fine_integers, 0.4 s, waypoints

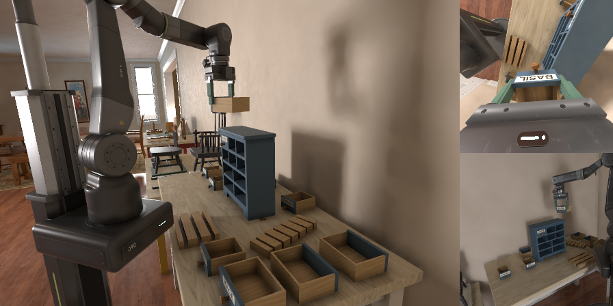R 257 362 1244, 0 -2 -100, 41 91 -2, 88. Base. Camera 627 -508 1252, -36 91 -21, 93 36 -4
25717,36218,124379,6585,30630,-319,8762,0,0,0

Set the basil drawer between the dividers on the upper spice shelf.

17513,35956,116355,-957,31489,-602,7756,0,0,0
